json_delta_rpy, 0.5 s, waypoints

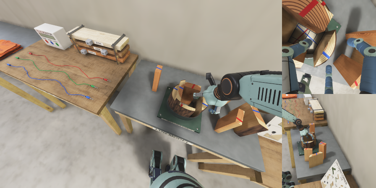R 379 -47 971, 39 -15 -91, -12 -99 11, 92, tips 0 -52 147, 47 27 147, -48 27 147. Base. Camera 47 226 1417, 54 12 -83, 22 -97 0

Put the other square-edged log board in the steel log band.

{"arm": {"position": {"x": -4.9, "y": -16.5, "z": 41.5}, "rotation": {"roll": -8.1, "pitch": 0.9, "yaw": 16.1}, "grip": 0.67, "thumb": {"thumb_x": 0.0, "thumb_y": -3.9, "thumb_z": -0.5}, "index": {"index_x": 0.8, "index_y": 0.3, "index_z": 0.0}, "middle": {"middle_x": -0.8, "middle_y": 0.2, "middle_z": 0.0}}}
